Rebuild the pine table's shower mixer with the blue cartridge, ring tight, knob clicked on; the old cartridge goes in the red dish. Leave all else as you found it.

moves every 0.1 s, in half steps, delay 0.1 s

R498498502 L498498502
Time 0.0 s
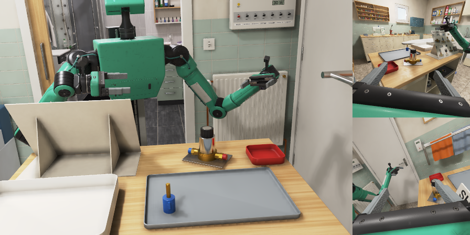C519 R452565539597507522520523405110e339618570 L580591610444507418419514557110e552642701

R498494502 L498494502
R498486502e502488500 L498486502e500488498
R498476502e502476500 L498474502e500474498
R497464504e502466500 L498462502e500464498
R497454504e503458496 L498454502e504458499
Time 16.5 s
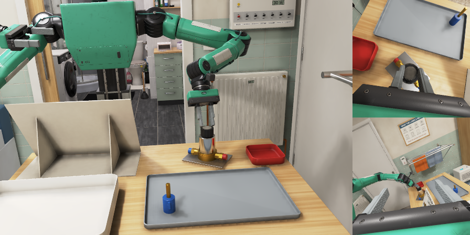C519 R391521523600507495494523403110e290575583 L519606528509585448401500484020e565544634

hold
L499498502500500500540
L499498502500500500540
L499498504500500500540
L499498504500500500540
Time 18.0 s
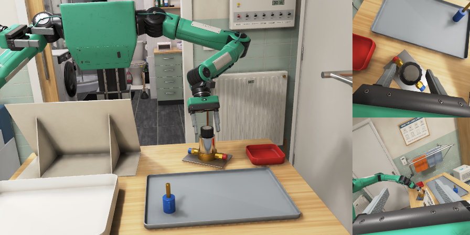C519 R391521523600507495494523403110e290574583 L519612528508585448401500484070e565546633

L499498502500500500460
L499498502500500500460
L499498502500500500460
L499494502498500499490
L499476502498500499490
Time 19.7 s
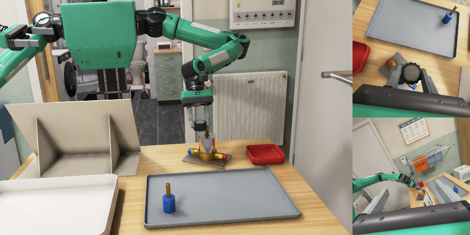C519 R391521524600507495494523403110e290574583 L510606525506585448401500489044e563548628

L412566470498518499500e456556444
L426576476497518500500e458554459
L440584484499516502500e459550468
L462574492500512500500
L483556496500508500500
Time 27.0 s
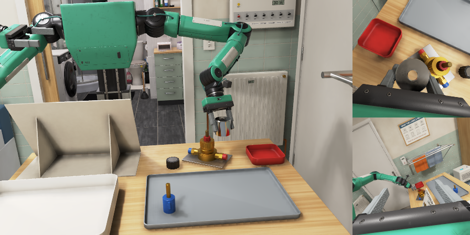C519 R391521523600507495494523403110e290575582 L538618543517585451405500468059e569535647

L529560530501488498500
L517546520501492498500
L506530508
L500518503e498508490
L499514502
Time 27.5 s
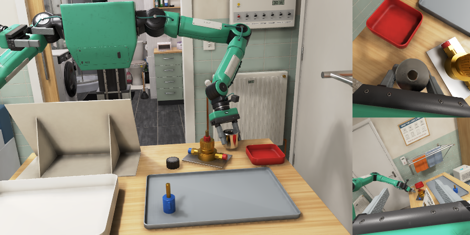C519 R391521523600507495494523403110e290575582 L545633550521586453409500460059e569538648

L499512502
L497506503
hold
L497502503500500500500
hold
L497502503500500500525
hold
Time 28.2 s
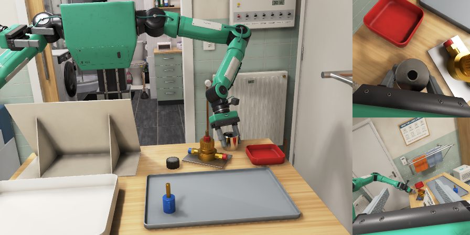C519 R391521523600507495494523403110e290575583 L545635549521585453409500459059e569539647

hold
L499498502
L499494502
L499480502
L499458502
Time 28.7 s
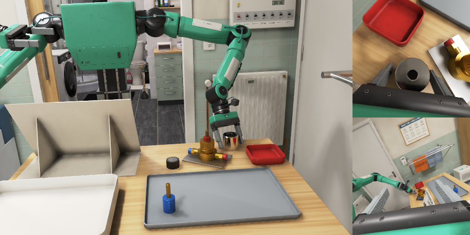C519 R391521523600507495494523403110e290575582 L545636550521586453409500459084e568539647

L494428500498506499500
L488402495498512499500
L481392489498514499500
L470396480497514500500
L454410464497514500500
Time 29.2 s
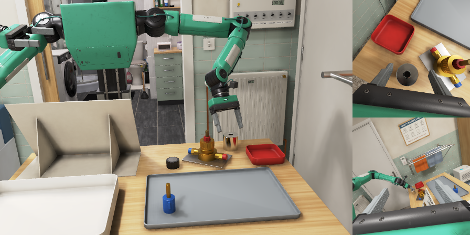C519 R391521524600507495494523403110e290575583 L543616548518585450406500466084e570529652

L438428450496514499500
L425462439497514497500
L421492436498514499500
L429514442497512500500e480560431
L450524457497510500500e481544448
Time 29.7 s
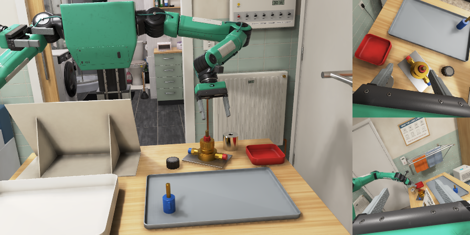C519 R391521523600507495494523403110e290575582 L526601534512584446402500479084e568537642

L470518480
hold
hold
L500498503
L499504502500500500462
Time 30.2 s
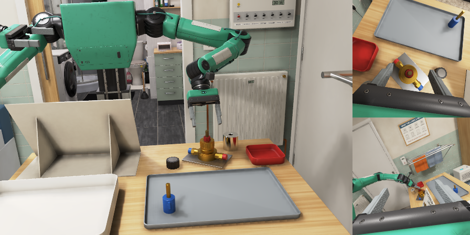C519 R391521524600507495494523403110e290575583 L519605528509583445401500483084e566543635

L497528500
L500550500
L502554501
L499544502
L499522502
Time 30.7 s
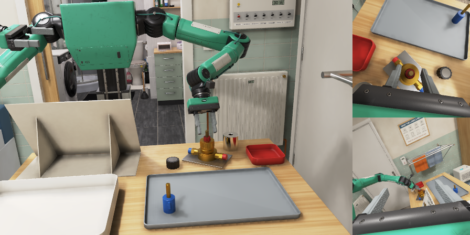C519 R391521523600507495494523403110e290575583 L519614528509583445401500483046e565547634

L497506503
hold
hold
L499498502498500499460
L499498502498500499460
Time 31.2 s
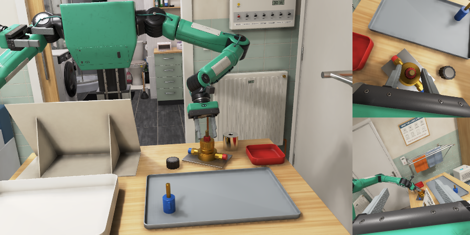C519 R391521523600507495494523403110e290575583 L519617528509583445401500483046e564549634

L499498502500500500462
hold
L499492502
L499474502
L499452502
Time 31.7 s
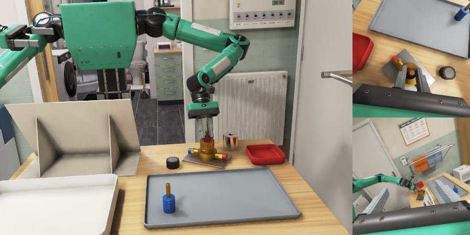C519 R391521523600507495494523403110e290575583 L519617528509583445401500483022e564549634

L499442504
L499448504
L499468502
L499488502
L499496502
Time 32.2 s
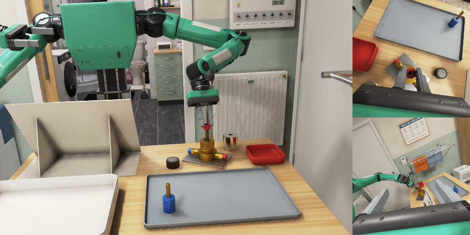C519 R391521524600507495494523403110e290575583 L519605528509583445401500483022e566544635

hold
L498498499
L500498479500502500500
L501500456
L501518430500504500500e476534445
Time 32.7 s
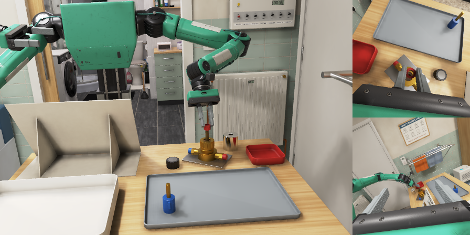C519 R391521524600507495494523403110e290575583 L519605525509583445401500484022e565545634

L503540410e466544432
L502552405498504499500e458546425
L501560409498506499500
L500566413
L502566420499504502500
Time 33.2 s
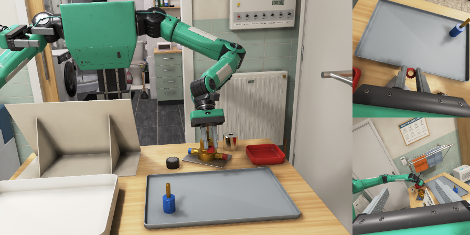C519 R391521523600507495494523403110e290574583 L520617503507583445401500488022e556556617

L501564440498504499500
L500556463498504499500
L500538484
L500522497
L500514503
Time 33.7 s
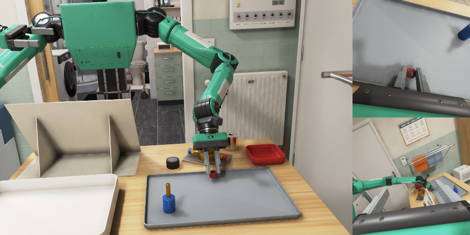C519 R391521523600507495494523403110e290574583 L520632488505583444400500492022e546564606

L500512503
L499508502
hold
hold
L499502502500500500540
L499502502500500500540
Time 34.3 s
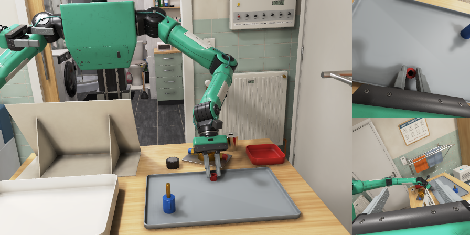C519 R391521524600507495494523403110e290575583 L520635488505583444400500492022e545565605

L499500502500500500540
L499496502500500500525
hold
hold
L500488503
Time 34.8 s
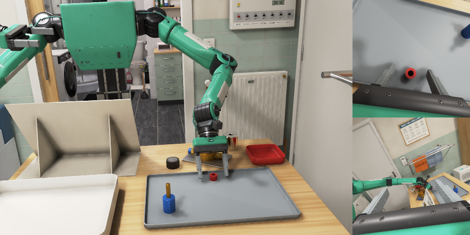C519 R391521523600507495494523403110e290574583 L520635488505583444400500492074e545566605

L500472503
L498460512506506500500
L497456529514516496500
L495456543519522496500
L494458550521526494500
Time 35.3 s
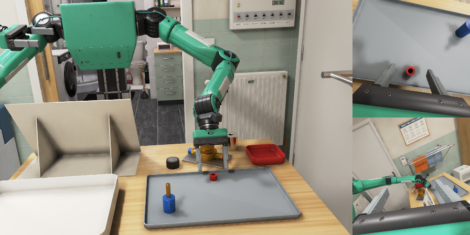C519 R391521523600507495494523403110e290575583 L520628491503585448400502497074e548561606

L496462554524528494500
L498464558524526494500
L496466557524526494500
L495466559524526494500
L496468560524526494500
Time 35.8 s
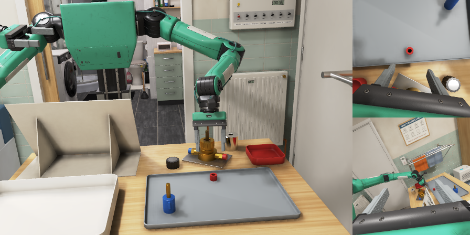C519 R391521523600507495494523403110e290575583 L519618505498594466403506522074e554552610

L498468561524526494500
L499468562525528495500
L498468561524526494500
L498472561524526494500
L498476558524524494500
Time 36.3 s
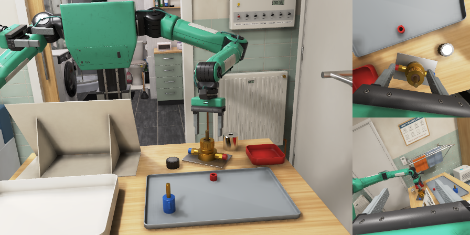C519 R391521523600507495494523403110e290575583 L519610521498599488412504547074e558546613

L499484544517518496500e504484498
L499494523
L499496507503502500500
hold
hold
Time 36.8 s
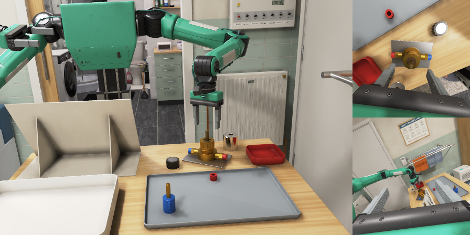C519 R391521523600507495494523403110e290575583 L519606530500600500419500558074e560543614

L499526502
L499556502
L500570503
L500566503
L499556502
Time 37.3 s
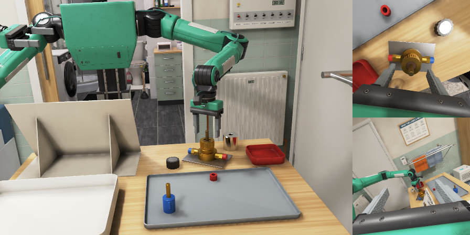C519 R391521523600507495494523403110e290575583 L519616530500600500419500558074e558546614

L497540503
L499516502
L500504503
hold
hold
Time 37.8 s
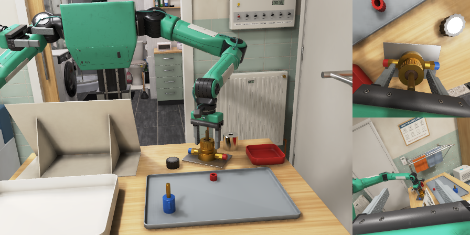C519 R391521523600507495494523403110e290575583 L519626530500600500419500558074e557550613

L499496502500500500460
L499496502500500500460
L499498502500500500460
L499498502500500500490
L499498502500496500490
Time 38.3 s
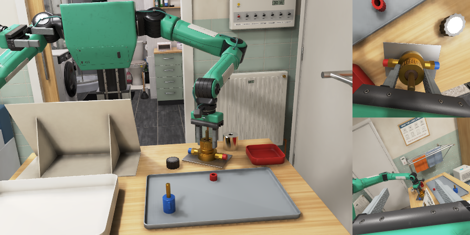C519 R391521523600507495494523403110e290575583 L519626530500600500419500558052e557550613

L499498502500476500490
L499498502500450500500
L500498503500426500500
L500498503500410500500
L500498503500404500500
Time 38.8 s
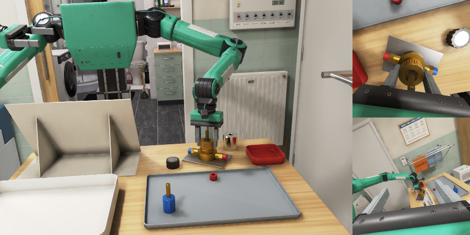C519 R391521523600507495494523403110e290575583 L519626530500600500404500527052e557551614

L500498503499402502500
L500498503499402502500
L500498503499404502500
L500498503499402502500e497506497
L500498503499402502500
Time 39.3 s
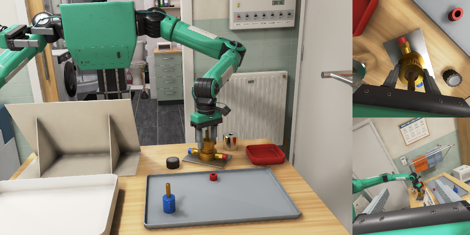C519 R391521523600507495494523403110e290575583 L519626530501600500420501441052e556554614

L500498503499402502500
L500498503499402502500
L502498504497402503500
L502498504496400502500
L502498504497402500500
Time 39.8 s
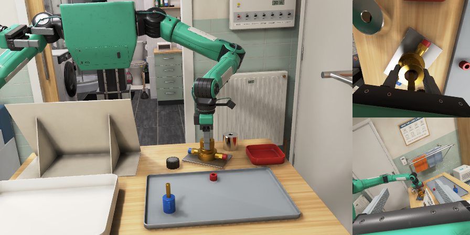C519 R391521523600507495494523403110e290575583 L519625530500600501499501400052e555556615

L502498504497406500500
L502498504497418500500
L502498504497436500500
L502498504498464499500
hold
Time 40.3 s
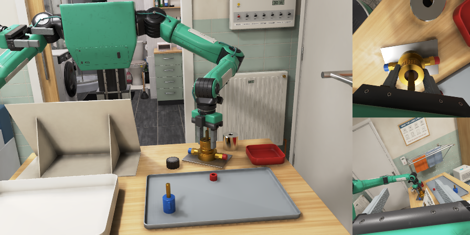C519 R391521523600507495494523403110e290575583 L519625529499600500571501429052e554559616

hold
L502498504498500499515
hold
hold
hold
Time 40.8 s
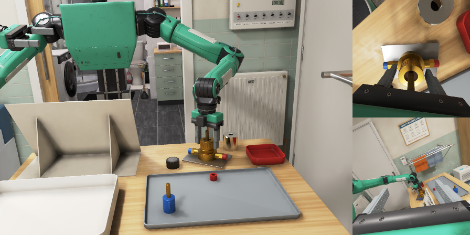C519 R391521524600507495494523403110e290575583 L519625530500600500575500434067e554560616

L499498502501506498500
L497498500501526498500
L496498499500552500500
L498498499500578500500
L500496500498596499500
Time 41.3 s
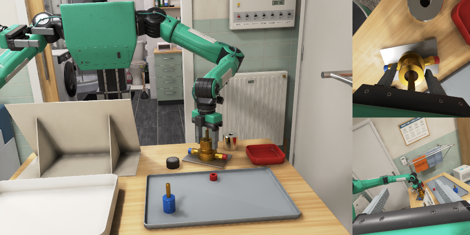C519 R391521523600507495494523403110e290575583 L519626530500600500560500420067e554559616

L499496502498604499500
L497498503500604500500
L499498502500606500500e503482490
L500498503501604498500
L500498503500604497500
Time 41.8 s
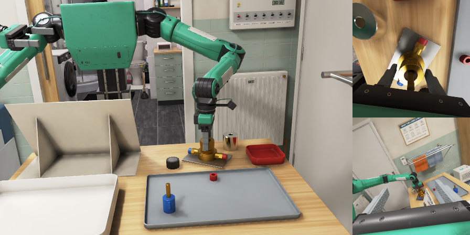C519 R391521523600507495494523403110e290575583 L519626529500600500469500405067e555555615

L499498504498606499500
L500496503500606500500
L500498503500604500500
L499498502500604500500
L499498502501604498500
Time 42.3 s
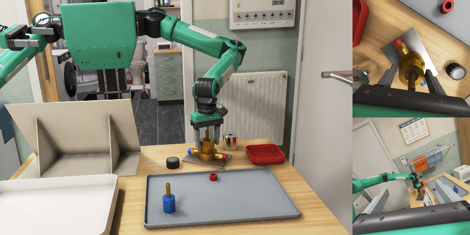C519 R391521523600507495494523403110e290575583 L519625530500600500404500473067e556552614

L499498502498604499500
L499498504500604500500
L499496504501604498500
L500496503500606500500
L500498503500606500500
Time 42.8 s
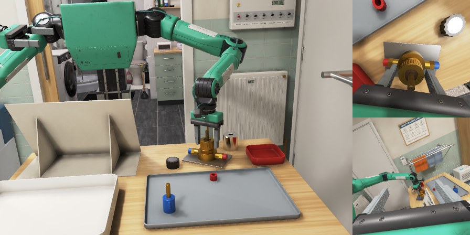C519 R391521523600507495494523403110e290575583 L519625530500600500424500565067e557550613

L500498503498604499500
L497498503498602499500e499488492
L500498503501604498500
L500498503501604498500
L497498503500604500500
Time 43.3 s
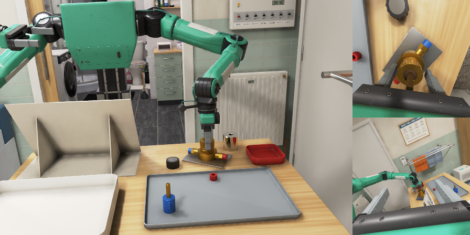C519 R391521523600507495494523403110e290574583 L519625530500600500513500599067e558546613

L497498503500606500500
L500498503501604498500
L500498503500604497500
L499498502500602500500
L499498502500588500500
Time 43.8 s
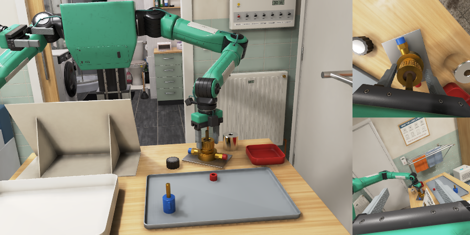C519 R391521523600507495494523403110e290574583 L519626530500600500590500544067e558545612

L499498504500566500500
L499498504500538500500
L499496502
hold
hold
